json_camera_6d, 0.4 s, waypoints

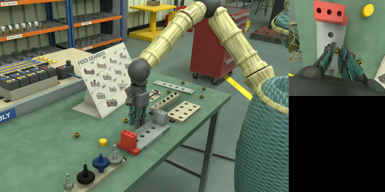R -30 109 1204, -4 90 44, -71 -34 62, 18. Base. Camera 1527, 4 -90 -44
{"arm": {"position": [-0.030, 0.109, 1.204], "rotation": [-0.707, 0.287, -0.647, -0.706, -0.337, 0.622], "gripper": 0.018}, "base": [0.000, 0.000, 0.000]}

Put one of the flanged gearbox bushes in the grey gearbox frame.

{"arm": {"position": [-0.031, 0.147, 1.167], "rotation": [-0.593, 0.324, -0.737, -0.804, -0.287, 0.521], "gripper": 0.001}, "base": [0.000, 0.000, 0.001]}
